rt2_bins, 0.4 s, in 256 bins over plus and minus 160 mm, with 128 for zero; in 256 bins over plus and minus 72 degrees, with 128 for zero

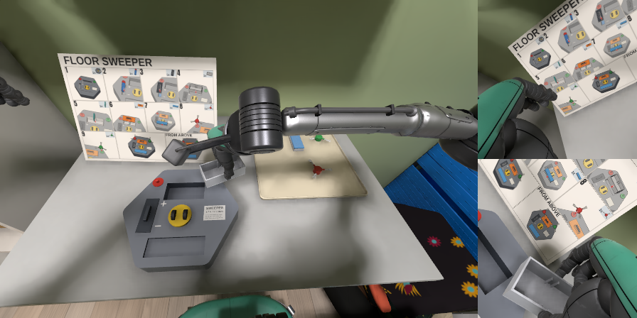R 437 -11 124, 2 0 -100, 95 33 2, 28, tips 15 17 124, 15 75 125, 7 44 63, -10 41 56, -22 41 52. L 420 315 285, 0 0 -100, -100 -1 0, 96, tips 15 12 123, 21 -106 124, 4 -106 125, -13 -107 122, -28 -104 102. Base. Head -7 37. Camera 171 -11 448, 65 -10 -75, -12 -99 2

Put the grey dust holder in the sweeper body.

0 121 192 115 128 128 94 220 128 128 128 128 128 128 128 129 127 128 129 128 128 129 127 128 128 128 128 128 128 0 128 128 128 128 128 128 128 128 128 128 128 128 128 128 128 128 128 128 128 128
